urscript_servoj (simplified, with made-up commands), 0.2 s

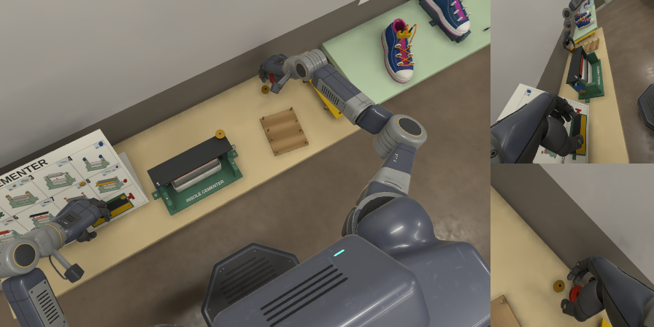R joints 54 65 -86 59 72 -44 -10, 623 -355 898, -1 -1 -100, 97 23 -2, 37, tips 15 21 124, 24 72 125, 6 73 125, -10 40 66, -21 39 60. L joints 77 51 -65 102 81 -92 -45, 421 282 1025, 0 0 -100, -51 86 0, 34, tips 15 -22 125, 21 -71 126, 4 -71 126, -12 -72 122, -27 -74 109. Torso joints 661. Base. Camera 140 46 1908, 26 -18 -95, -49 -87 2
right: servoj([0.9446, 1.1309, -1.5073, 1.0252, 1.2568, -0.7714, -0.1777])
right: rq_move(158)
right: set_thumb([0.015, 0.021, 0.124])
right: set_index([0.024, 0.072, 0.125])
right: set_middle([0.006, 0.073, 0.125])
right: set_ring([-0.010, 0.040, 0.066])
right: set_little([-0.021, 0.039, 0.060])
left: servoj([1.3395, 0.8946, -1.1397, 1.7824, 1.4092, -1.6015, -0.7844])
left: rq_move(165)
left: set_thumb([0.015, -0.022, 0.125])
left: set_index([0.021, -0.071, 0.126])
left: set_middle([0.004, -0.071, 0.126])
left: set_ring([-0.012, -0.072, 0.122])
left: set_little([-0.027, -0.074, 0.109])
set_torso([0.661])
set_base([0.000, 0.000, 0.0000])

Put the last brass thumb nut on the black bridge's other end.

right: servoj([0.9430, 1.1191, -1.5089, 1.0179, 1.2475, -0.7594, -0.1821])
right: rq_move(159)
left: set_thumb([0.015, -0.023, 0.125])
set_base([0.000, 0.000, -0.0005])
